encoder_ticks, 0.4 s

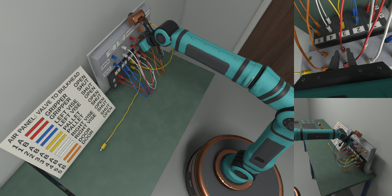R joints 0 6 86 4 42 -6, 884 6 227, 71 4 -71, -6 100 0, 23. Camera 429 518 897, 29 -39 -87, -78 -62 2
2052,2121,3025,2095,2531,1982,23

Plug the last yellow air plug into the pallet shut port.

2091,2010,3124,2261,2581,1746,23
